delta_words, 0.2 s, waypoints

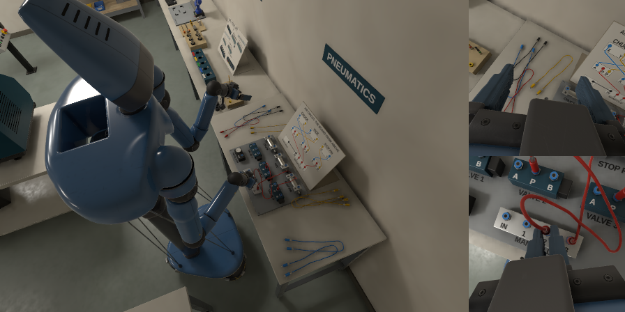R -17 1241 696, 37 82 44, 76 0 -64, 11. L -49 956 1082, 58 64 50, 65 0 -76, 94. Base. Camera 2134, -8 82 57, 100 10 0

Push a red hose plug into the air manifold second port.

R down 15 tipaway 0 close 11 L down 1 B500501500
